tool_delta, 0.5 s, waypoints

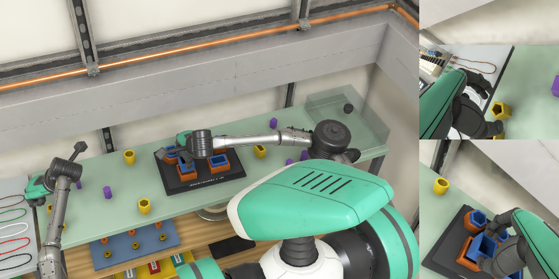R -69 1067 927, -3 100 8, -30 -9 95, 33, tips 15 22 124, 23 70 125, 6 70 125, -10 43 56, -22 42 50. L -443 1095 794, 0 100 0, 95 0 -31, 46, tips 15 -16 125, 24 -77 126, 6 -77 126, -10 -40 66, -21 -38 59. Base. Camera 1975, 0 73 69, 100 0 0

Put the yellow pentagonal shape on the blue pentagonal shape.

R500498522501499500486t502528491i498486496m500485495r500499500l501500500 L500500515500500501481t500491500i500511500m500512500r500500499l501500499 B500500500
